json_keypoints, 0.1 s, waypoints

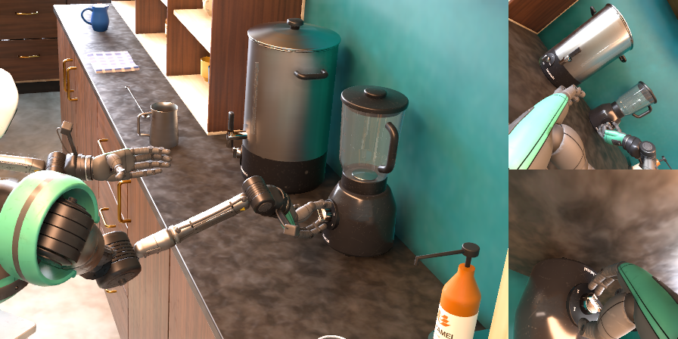R 662 -484 87, 85 -53 1, 15 24 -96, 45, tips 15 18 124, 23 79 125, 7 77 125, -10 40 66, -22 39 60. L 545 -89 154, -16 -98 8, -99 16 1, 96, tips 15 36 106, 21 -129 107, 4 -130 108, -13 -130 105, -30 -124 85. Camera -964 -1021 1011, 82 36 -43, 43 -90 6
{"right": {"points": [560.0, -420.6, 86.6, 656.6, -492.0, 118.6, 666.7, -476.6, 56.1], "thumb": [15.4, 17.8, 124.0], "index": [23.1, 78.9, 125.2], "middle": [6.8, 76.9, 125.3], "ring": [-9.9, 40.1, 65.9], "little": [-21.6, 39.3, 59.6]}, "left": {"points": [563.9, 29.4, 143.9, 487.8, -79.6, 154.3, 602.4, -97.9, 153.1], "thumb": [15.3, 36.3, 105.8], "index": [21.4, -129.4, 107.2], "middle": [3.5, -130.1, 108.5], "ring": [-12.7, -130.5, 104.7], "little": [-30.3, -124.2, 84.5]}}

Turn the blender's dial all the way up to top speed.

{"right": {"points": [560.9, -422.2, 86.7, 657.7, -493.3, 119.0, 667.1, -479.1, 55.9], "thumb": [15.1, 17.3, 124.0], "index": [23.7, 77.0, 125.2], "middle": [6.8, 77.2, 125.3], "little": [-21.4, 39.3, 59.7]}, "left": {"points": [564.2, 29.0, 145.2, 487.9, -79.9, 154.9, 602.5, -98.4, 153.9], "thumb": [15.3, 36.5, 106.7], "middle": [3.6, -130.3, 108.4], "ring": [-12.6, -130.3, 104.7], "little": [-30.4, -125.1, 83.1]}}
